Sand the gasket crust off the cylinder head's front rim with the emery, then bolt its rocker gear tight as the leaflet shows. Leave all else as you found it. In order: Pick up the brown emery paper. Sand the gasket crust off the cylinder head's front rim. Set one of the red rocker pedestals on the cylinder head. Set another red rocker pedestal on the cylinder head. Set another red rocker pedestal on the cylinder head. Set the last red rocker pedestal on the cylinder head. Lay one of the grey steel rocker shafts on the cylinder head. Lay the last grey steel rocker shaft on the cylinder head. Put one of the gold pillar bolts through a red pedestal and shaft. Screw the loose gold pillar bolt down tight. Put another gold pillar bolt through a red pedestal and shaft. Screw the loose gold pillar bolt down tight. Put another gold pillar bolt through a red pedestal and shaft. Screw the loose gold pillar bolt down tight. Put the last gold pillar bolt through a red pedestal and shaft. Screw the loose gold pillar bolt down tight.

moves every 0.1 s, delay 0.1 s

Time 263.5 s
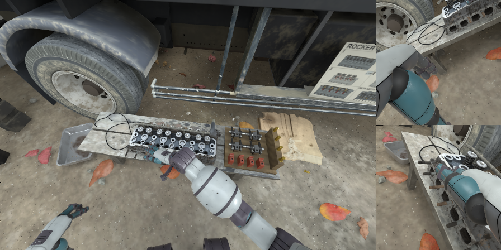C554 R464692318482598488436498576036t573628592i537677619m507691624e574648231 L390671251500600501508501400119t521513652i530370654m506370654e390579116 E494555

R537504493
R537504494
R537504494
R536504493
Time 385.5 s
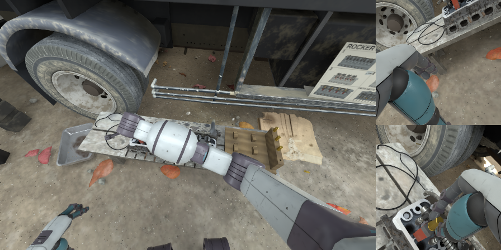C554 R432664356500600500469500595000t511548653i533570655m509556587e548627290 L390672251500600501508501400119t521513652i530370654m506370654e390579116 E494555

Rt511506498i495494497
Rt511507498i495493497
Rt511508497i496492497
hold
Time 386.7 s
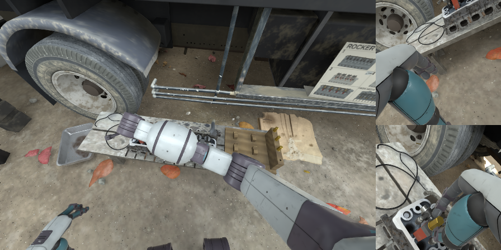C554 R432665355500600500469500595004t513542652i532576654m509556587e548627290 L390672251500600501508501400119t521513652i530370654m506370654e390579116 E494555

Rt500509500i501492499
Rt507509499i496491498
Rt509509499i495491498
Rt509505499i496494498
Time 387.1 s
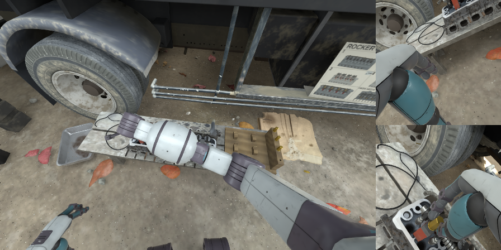C554 R432665355500600500469500595000t509550652i535568654m509556587e548627290 L390672251500600501508501400119t521513652i530370654m506370654e390579116 E494555

Ri496494498
Rt509505499
Rt510506498i496494497
Rt510506498i495494497
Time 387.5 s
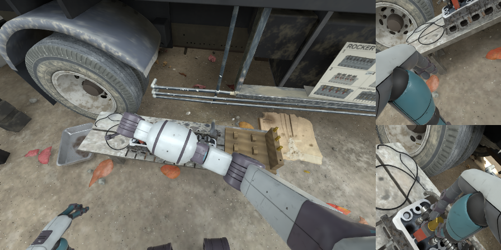C554 R432664356500600500469500595000t512547653i533570655m509556587e548627290 L390672251500600501508501400119t521513652i530370654m506370654e390579116 E494555

Rt511507497i494493496
Rt511508497i495492497
Rt510509497
Rt509510497
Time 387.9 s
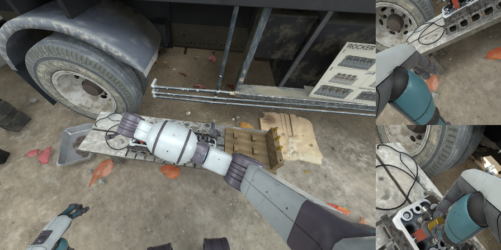C554 R432665356500600500469500595001t518544653i525574655m509556587e548627290 L390672251500600501508501400119t521513652i530370654m506370654e390579116 E494555

Rt504499500i499500500
Rt502496499i499503499
hold
Rt495498500i504501499
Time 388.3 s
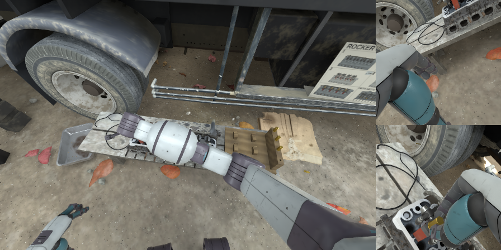C554 R432665356500600500469500595005t522541652i524577654m509556587e548627290 L390672251500600501508501400119t521513652i530370654m506370654e390579116 E494555

Rt490502500i510498500
Rt486506500i513494500
Rt489508500i510492500
Rt496508500i503492499
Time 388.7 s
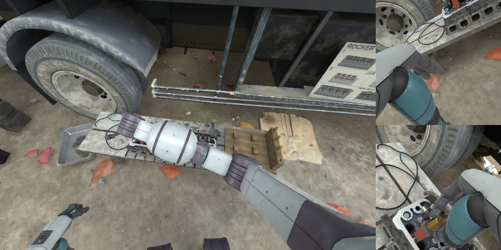C554 R432665355500600500469500595001t511543652i535574654m509556587e548627290 L390672251500600501508501400119t521513652i530370654m506370654e390579116 E494555

Rt504509499i497491498
Rt509510499i495491498
Rt509506500i496494499
hold
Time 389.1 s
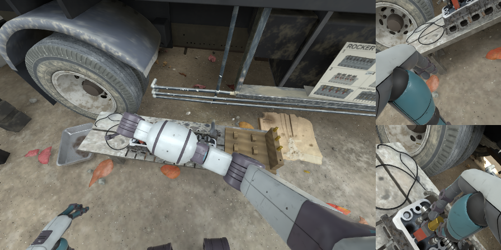C554 R432664355500600500469500595000t510549653i535569654m509556587e548627290 L390672251500600501508501400119t521513652i530370654m506370654e390579116 E494555

Rt509505499i496494498
Rt510506498i496494497
Rt510506497i495494496
Rt511507497i495493496
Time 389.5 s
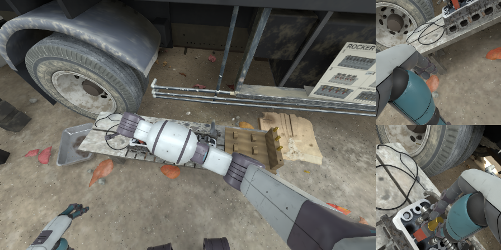C554 R432664356500600500469500595000t513547653i532571655m509556587e548627290 L390672251500600501508501400119t521513652i530370654m506370654e390579116 E494555

Rt511508497i495492497
Rt511508497i496491497
hold
Rt504500499i498499499
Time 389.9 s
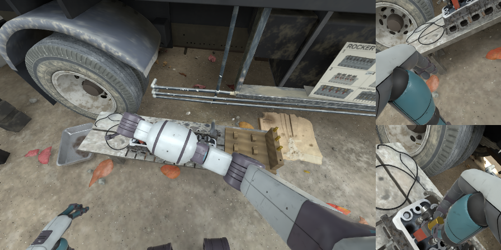C554 R432665356500600500469500595001t520544653i525575655m509556587e548627290 L390672251500600501508501400119t521513652i530370654m506370654e390579116 E494555

Rt502497499i499502499
Rt502496500i500503500
Rt498497500i503502499
Rt492500501i508499500
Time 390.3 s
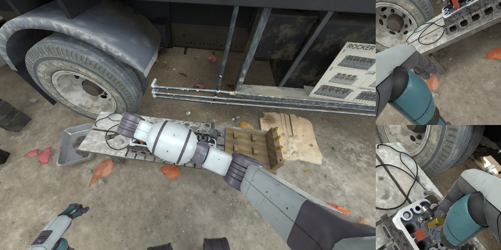C554 R432665355500600500469500595006t523540652i524577654m509556587e548627290 L390672251500600501508501400119t521513652i530370654m506370654e390579116 E494555

Rt487505500i512495500
Rt486508500i511493500
Rt493509499i506492499
Rt501509499i499492498
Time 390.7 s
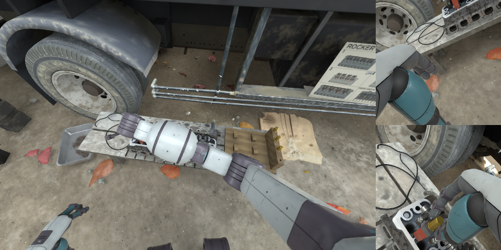C554 R432665355500600500469500595000t508545653i537572654m509556587e548627290 L390672251500600501508501400119t521513652i530370654m506370654e390579116 E494555

Rt508510499i496491498
Rt509509499i495491498
Rt509505500i496494499
Rt509505499
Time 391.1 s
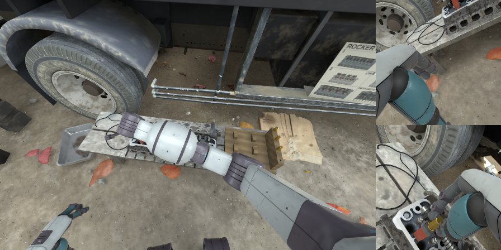C554 R432664355500600500469500595000t510549653i535569654m509556587e548627290 L390672251500600501508501400119t521513652i530370654m506370654e390579116 E494555

Rt510505498i496494497
Rt510506498i495494497
Rt511506498i495494497
Rt511507498i495493497
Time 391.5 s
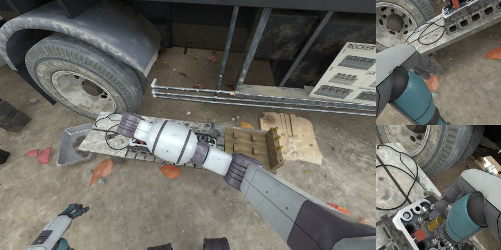C554 R432664356500600500469500595000t513546653i531572655m509556587e548627290 L390672251500600501508501400119t521513652i530370654m506370654e390579116 E494555

Rt511508497i496492496
Rt510509497i497491497
hold
Rt504498500i499501500
